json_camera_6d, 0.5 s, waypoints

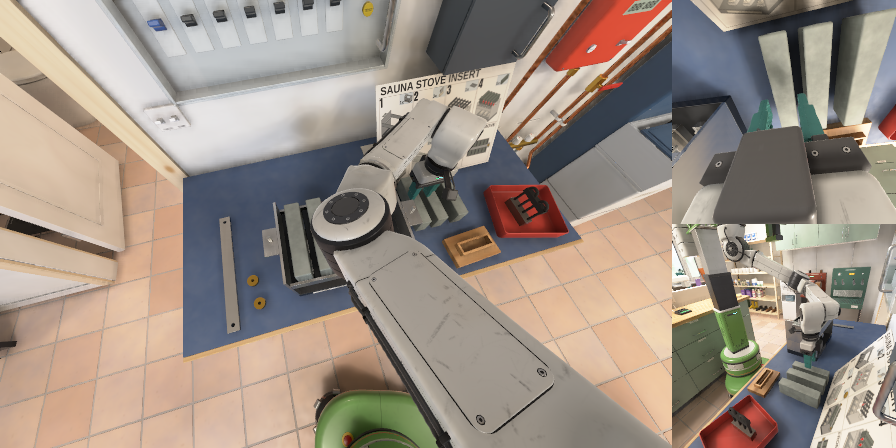R 243 -90 650, -1 41 91, 96 -24 12, 39. Camera 651, 0 -41 -91
{"arm": {"position": [0.243, -0.090, 0.650], "rotation": [-0.269, -0.881, 0.390, 0.963, -0.242, 0.117], "gripper": 0.039}}

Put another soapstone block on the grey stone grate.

{"arm": {"position": [0.242, -0.072, 0.691], "rotation": [-0.269, -0.881, 0.390, 0.963, -0.242, 0.117], "gripper": 0.039}}
